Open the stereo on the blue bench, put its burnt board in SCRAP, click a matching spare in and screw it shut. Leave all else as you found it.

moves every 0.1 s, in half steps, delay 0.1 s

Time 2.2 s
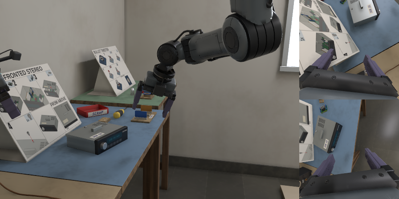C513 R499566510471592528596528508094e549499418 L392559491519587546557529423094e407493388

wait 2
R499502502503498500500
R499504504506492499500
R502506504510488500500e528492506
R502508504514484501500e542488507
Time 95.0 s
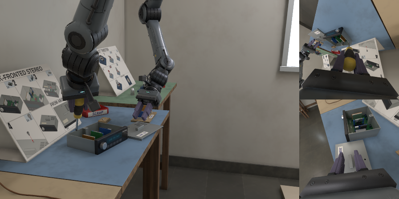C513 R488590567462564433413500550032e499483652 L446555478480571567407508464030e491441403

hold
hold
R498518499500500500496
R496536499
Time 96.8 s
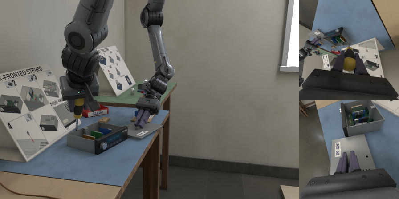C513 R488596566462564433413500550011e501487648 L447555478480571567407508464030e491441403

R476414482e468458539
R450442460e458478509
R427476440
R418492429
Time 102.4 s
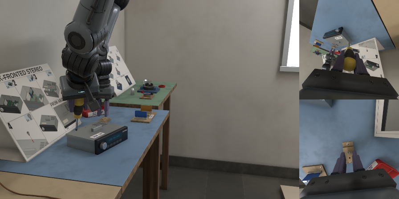C513 R447596597500600500402500518022e461466640 L446555478480571567407508464030e491441403

R501524498
R503524500
R500516500
R499508502
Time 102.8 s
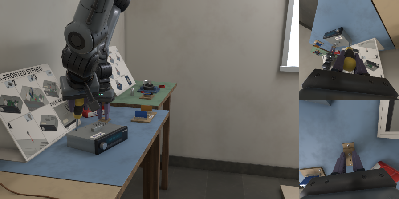C513 R448600596500600500402500518019e462469637 L447555478480571567407508464030e491441403

R500504500
hold
R500502500500500500481
hold
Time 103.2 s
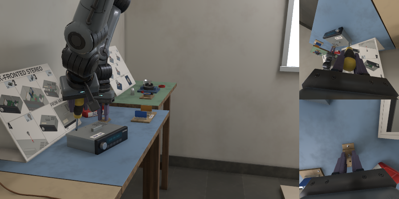C513 R448601596500600500402500518012e462469637 L446555478480571567407508464030e491441403

hold
hold
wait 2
R499476502
R500446497
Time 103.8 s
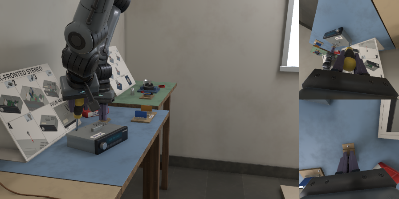C513 R448600596500600500402500518007e462469637 L447555478480571567407508464030e491441403

R494428478
R490430453
R485454424e469488462
R482484404
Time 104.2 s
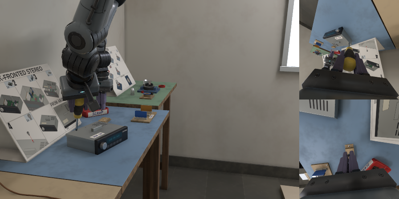C513 R446586589500600500402500518007e459462641 L446555478480571567407508464030e491441403

R480496393
R482498394
R482498397
R482498397
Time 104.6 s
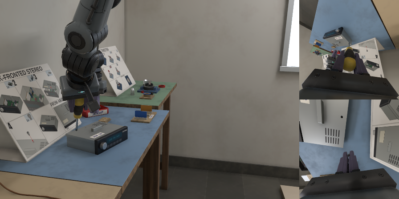C513 R442585566500600500402500518007e453465624 L446555478480571567407508464030e491441403

R480500400
R481502408
R490512437
R494522468
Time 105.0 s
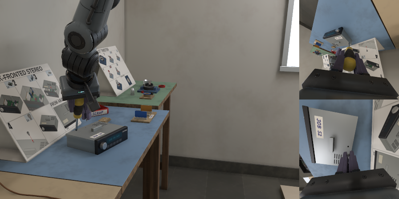C513 R439585545500600500402500518007e453468603 L446555478480571567407508464030e491441403

R497518490
hold
hold
hold
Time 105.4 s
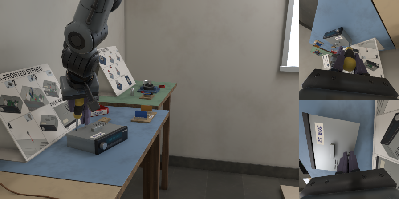C513 R438588543500600500402500518007e454470597 L447555478480571567407508464030e491441403

hold
R500504500
R500508500
R501508498
R500506500
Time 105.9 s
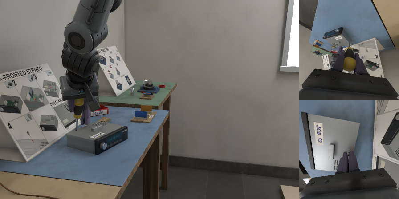C513 R438589543500600500402500518007e455471597 L446555478480571567407508464030e491441403

R500506500
R500506500
hold
hold
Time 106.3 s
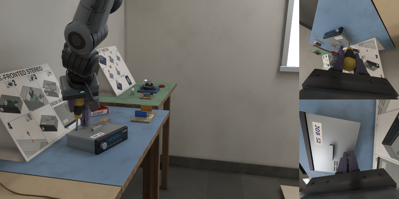C513 R438590543500600500402500518007e455471596 L447555478480571567407508464030e491441403

hold
R500502500
R500504500
hold
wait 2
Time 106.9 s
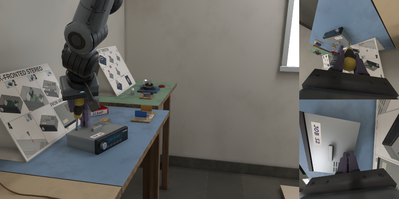C513 R438591543500600500402500518007e456472596 L446555478480571567407508464030e491441403

R501500498500542500500
R501502498500584500500
R501502498498596499500
R501502498498598499500
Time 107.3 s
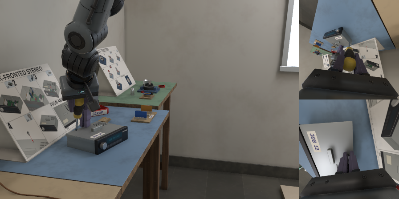C513 R438591543500600500412499547007e458474597 L446555478480571567407508464030e491441403

R501502498500600500500
R501502498500600500500
R501502498500598500500
R501502498500598500500
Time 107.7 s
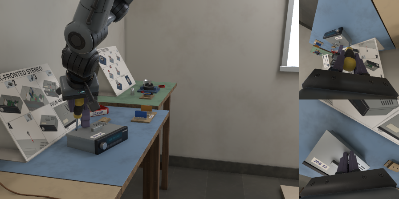C513 R438591543500600500469500595007e463480600 L446555478480571567407508464030e491441403

R501502498498600499500
R501502498498600499500
R501502498500598500500
R501502498500598500500
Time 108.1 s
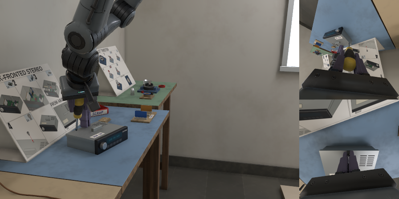C513 R438591543500600500542500591007e470485602 L446555478480571567407508464030e491441403

R501502498500600500500
R501502498500598500500
R501502498498598499500
R501502498498600499500
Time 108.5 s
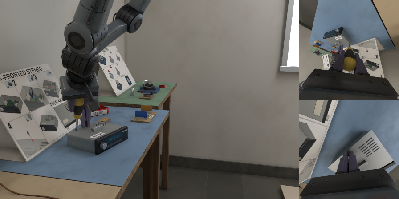C513 R438591543500600501593500537007e478491602 L446555478480571567407508464030e491441403

R501502498500600500500
R501502498500598500500
R501502498500598500500
R501502498500598500500
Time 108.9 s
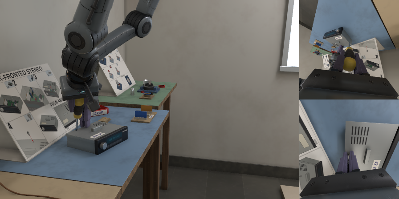C513 R438591543500600500593500463007e488496601 L446555478480571567407508464030e491441403

R501502498500600500500
R501502498500600500500
R501502498497598500500
R501502498497592500500
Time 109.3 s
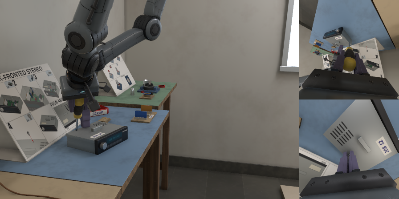C513 R438591543500600501542501409007e497499598 L446555478480571567407508464030e491441403

R501502498500558500500
hold
hold
hold
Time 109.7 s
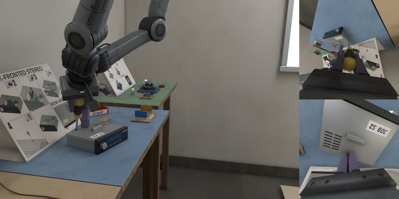C513 R438591543500600500500500400007e502500595 L446555478480571567407508464030e491441403

R501502498498500499512
hold
hold
hold
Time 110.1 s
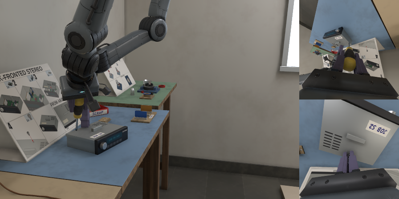C513 R438591543500600500500500400007e502500595 L446555478480571567407508464030e491441403

hold
hold
R499486502499496502530
R499460502500490503500
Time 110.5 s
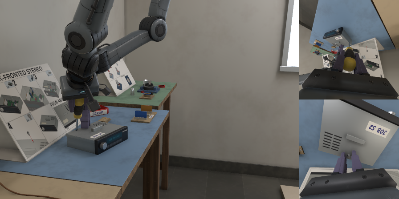C513 R439591543500600500500500400019e502500595 L447555478480571567407508464030e491441403

R501458506498468506500
R502474507492434514500
R504488511488410519500
R506490512489400522500
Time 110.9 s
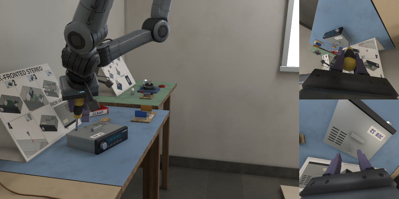C513 R439584543494600496527498404049e505501602 L446555478480571567407508464030e491441403

R504490511492396524500 L498492513497498498500
R507492510494394528500 L495480534492494491500
R506492512496396532500 L491468558485488486500
R506494512498398536500 L487458578479484482500
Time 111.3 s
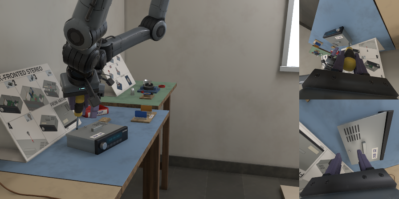C513 R440582546485597481588505452049e502499620 L446553482481574564408510461030e490440403

R504494511500400540500 L488458586477482478500
R504496511502402544500 L487460590474482478500e419514544
R506496512504404548500 L488466593473480480500e396514565
R508496513509406552500 L486472595473478480500
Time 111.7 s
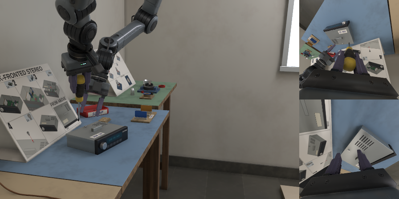C513 R441581548476591466590534526049e493491636 L443544500486587548416515447030e478442408

R506498512511410556500 L488482596472478481500
R506500512510412560500 L487492598470476483500
R506500512515414564500 L486500599469476484500
R506502512518418569500 L487508600469476484500e416514682
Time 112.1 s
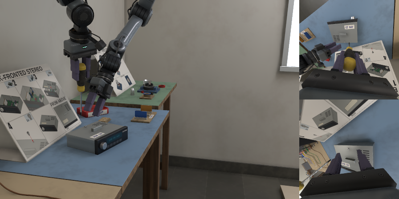C513 R443580550468582452532557576049e488483646 L440540521492596526429513430030e452447433

R506502512519420572500 L490518590471476486500
R508504513519424572500 L493526572477480490500
R508504509520428570500 L496532549484488495500e484500601
R508504506519436564500 L498536523491494498500e492494561
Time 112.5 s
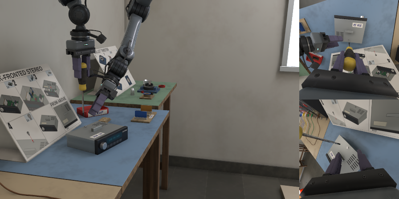C513 R444581554460570440453540578049e485480648 L438543541500600505443504418030e439450468

R505502506515448554500 L497528508e499502524
R505502504510462540500
R503502502506478525500
hold
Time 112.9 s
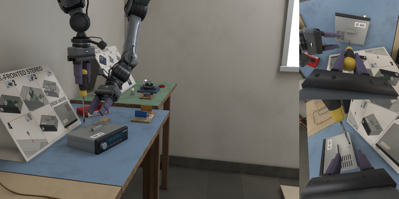C513 R446581555459560431416504553049e482479648 L437549544500600501446501416030e438450476

L500500500
R500500500500500500500
hold
hold
L505504496498500499500
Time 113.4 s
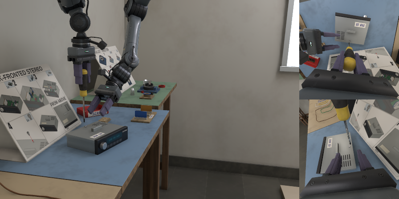C513 R446581555459559430414500550049e482479647 L437549544500600501446501416030e438450476

L509510494
L507512498498500499500
L501512498
L498512499
